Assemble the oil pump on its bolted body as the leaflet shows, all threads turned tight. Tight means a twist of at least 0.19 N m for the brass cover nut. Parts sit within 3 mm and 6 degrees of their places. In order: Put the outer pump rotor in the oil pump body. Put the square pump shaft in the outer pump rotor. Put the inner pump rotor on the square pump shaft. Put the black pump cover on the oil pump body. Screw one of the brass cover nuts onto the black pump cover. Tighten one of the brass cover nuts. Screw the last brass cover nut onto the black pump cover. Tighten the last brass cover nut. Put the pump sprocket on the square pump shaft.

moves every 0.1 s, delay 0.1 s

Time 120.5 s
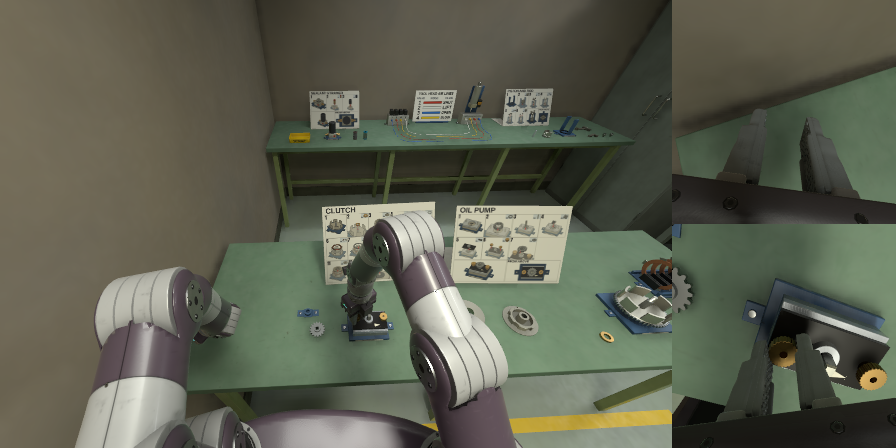C542 R515688351501600499584500554023e526569320 L399671339437571532545500589032e445568291

R501500500500477500510
R501500500500454500508
R501500500500445500500
R500499499500444500500
R500499498500444500500
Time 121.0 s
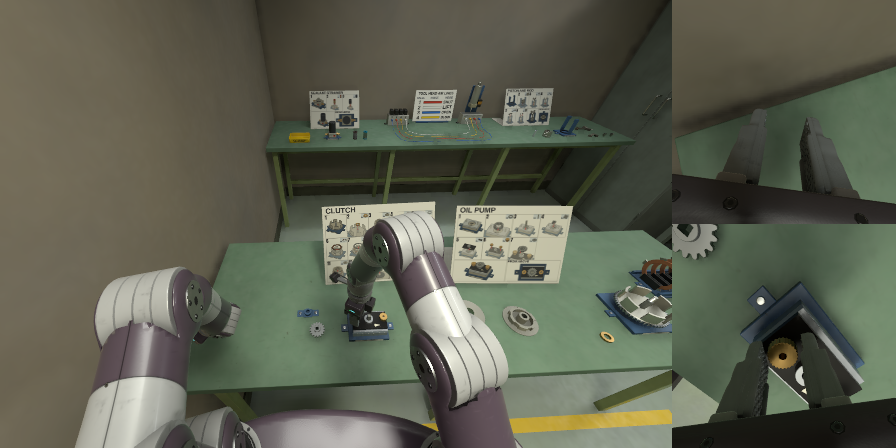C542 R515688351501600499536501593031e526570319 L399671339437571532545500589032e444568291

R500499499500444500500
R501499499500444501500
R501499499499444501500
R501499499499444500500
R500499499500444500500
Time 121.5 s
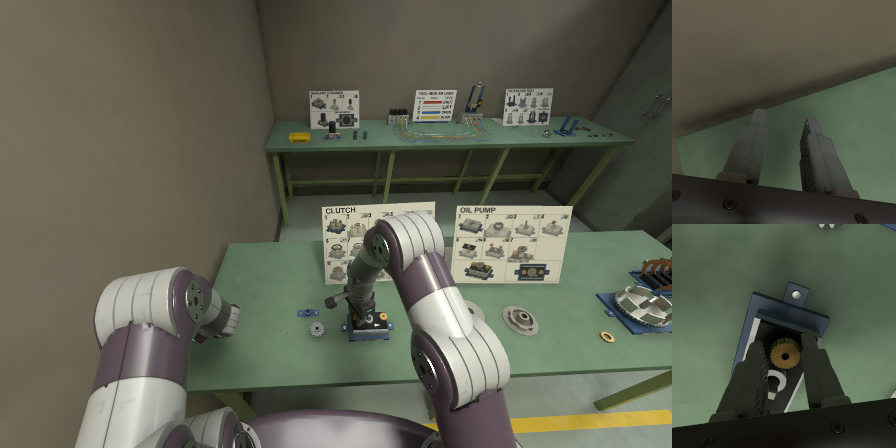C542 R515688351501600499439501579031e526569319 L399671339437571532545500589032e444568291

R500499499500444500500
R501499499500444500500
R501499499500444500500
R501499499500444500500
R500499500499445500500
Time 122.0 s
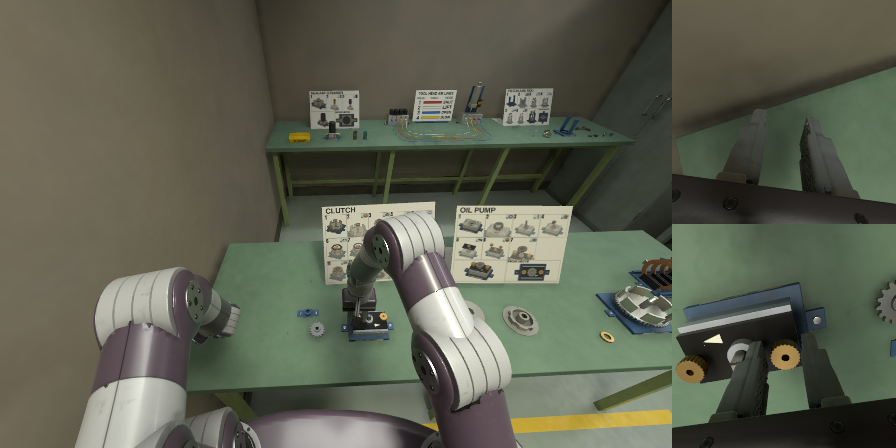C542 R515688351501600499401501488031e526569319 L399671339437571532545500589032e444568291

R500499500499444500500
R501500499500444500500
R501499499500444500500
R500499499500444500500
R500499499500444500500
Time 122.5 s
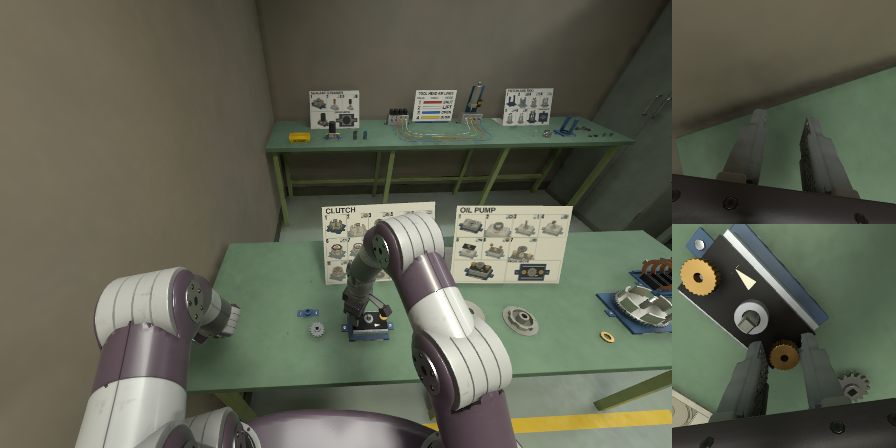C542 R515688351501600499459499409031e526570319 L399671339437571532545500589032e444568291

R501499499500444500500
R501499499500444500500
R501499499500444500500
R500499499500444500500
R500499499499444500500
